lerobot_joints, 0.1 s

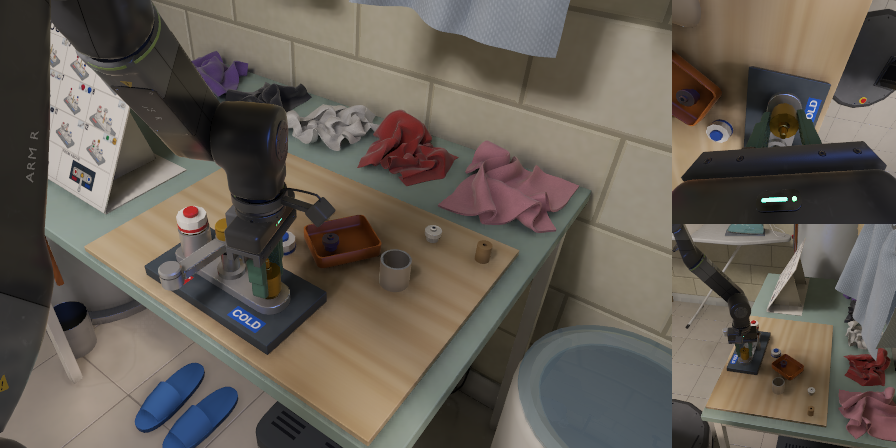R joints -29 46 97 0 36 99, 489 165 76, 1 0 -100, -94 -35 -1, 36. Torso joints 484. Base. Camera 119 -284 619, 59 52 -61, 66 -75 1
{"j1.pos": -29.2, "j2.pos": 46.3, "j3.pos": 96.9, "j4.pos": -0.3, "j5.pos": 36.5, "j6.pos": 99.0, "grip.pos": 33, "t1.pos": 484.2, "forward.pos": 0.0, "left.pos": 0.0, "turn_left.pos": 0.0}

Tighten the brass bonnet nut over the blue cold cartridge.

{"j1.pos": -29.5, "j2.pos": 46.4, "j3.pos": 96.8, "j4.pos": -0.6, "j5.pos": 36.7, "j6.pos": 126.4, "grip.pos": 20, "t1.pos": 484.2, "forward.pos": 0.2, "left.pos": 0.2, "turn_left.pos": 0.0}
